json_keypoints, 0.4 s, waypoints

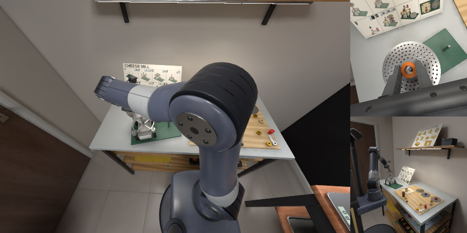R 417 362 247, 50 -5 -87, -9 -100 0, 28. Base. Camera 16 157 679, 62 2 -78, 3 -100 0
{"arm": {"points": [357.8, 367.4, 350.9, 419.6, 386.0, 246.9, 415.4, 337.7, 247.0]}, "base": [0.0, 0.0, 0.000]}

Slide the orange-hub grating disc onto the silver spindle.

{"arm": {"points": [357.8, 368.3, 272.5, 419.2, 373.2, 169.0, 417.6, 353.2, 169.1]}, "base": [0.0, 0.1, 0.000]}
